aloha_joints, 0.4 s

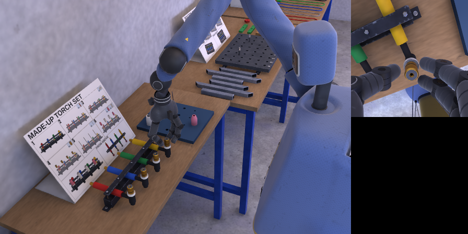R joints 136 15 -117 122 -56 30 -53, 575 38 89, 0 -1 -100, -38 -93 1, 27, tips 0 -25 176, 15 24 178, -15 24 178. Torso joints 505. Base. Camera -79 963 998, 45 -68 -58, -86 -52 -5
[2.366, 0.265, -2.038, 2.123, -0.979, 0.532, -0.919, 0.18, 0.000, -0.025, 0.176, 0.015, 0.024, 0.178, -0.015, 0.024, 0.178, 0.505, 0.000, 0.000, 0.000]

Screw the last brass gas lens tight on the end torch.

[2.415, 0.243, -2.096, 2.135, -0.901, 0.541, -1.680, 0.18, 0.000, -0.025, 0.176, 0.015, 0.024, 0.178, -0.015, 0.024, 0.178, 0.506, 0.000, 0.000, 0.000]
